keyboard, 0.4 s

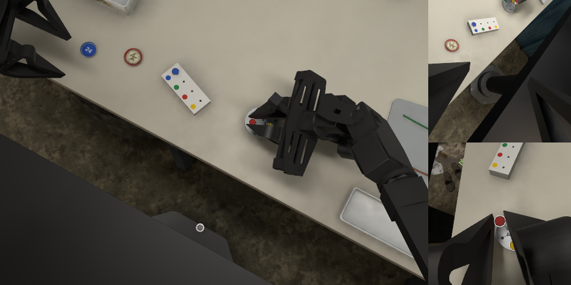R 65 800 195, -62 76 19, 27 -3 96, 12. L -216 673 261, 60 76 -26, 3 -35 -94, 66. Camera 852, 0 98 20, 100 0 0

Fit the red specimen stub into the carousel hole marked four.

R> d14 f11 s8 i1 q1 l1 x2
